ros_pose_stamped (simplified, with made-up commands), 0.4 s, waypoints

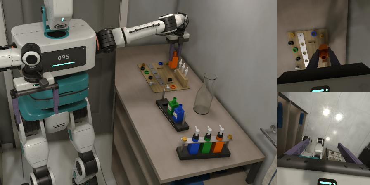R 332 -168 257, 0 0 -100, 0 -100 0, 128. L -72 766 90, 1 0 -100, 13 99 0, 37. Base. Camera 1310 -382 1088, -67 45 -58, 49 87 10
right_pose: {position: {x: 0.3322, y: -0.1677, z: 0.2574}, orientation: {x: 1.000, y: 0.000, z: 0.000, w: 0.000}}
right_gripper: {position: 0.1280}
left_pose: {position: {x: -0.0715, y: 0.7663, z: 0.0904}, orientation: {x: 0.066, y: 0.998, z: 0.001, w: 0.003}}
left_gripper: {position: 0.0369}
base: {forward: 0.0000, left: 0.0000, turn_left: 0.000}

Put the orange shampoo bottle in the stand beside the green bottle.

right_pose: {position: {x: 0.3325, y: -0.1681, z: 0.2572}, orientation: {x: 1.000, y: 0.000, z: 0.000, w: 0.000}}
left_pose: {position: {x: -0.0243, y: 0.7023, z: 0.1210}, orientation: {x: 0.353, y: 0.936, z: 0.000, w: 0.003}}
left_gripper: {position: 0.0332}
